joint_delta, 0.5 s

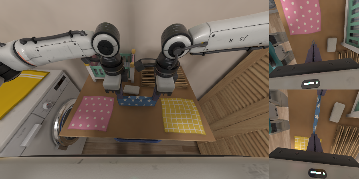R joints 112 31 -106 118 -78 78 -4, 377 -97 107, 4 -1 -100, 100 -6 4, 3. L joints 89 27 -82 113 90 -97 -7, 387 69 106, 5 1 -100, 100 -5 4, 3. Torso joints 390. Base. Head 0 52. Camera 145 0 464, 62 0 -79, 0 -100 0

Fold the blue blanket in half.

R502501502497500502496497 L503499502496499498497497
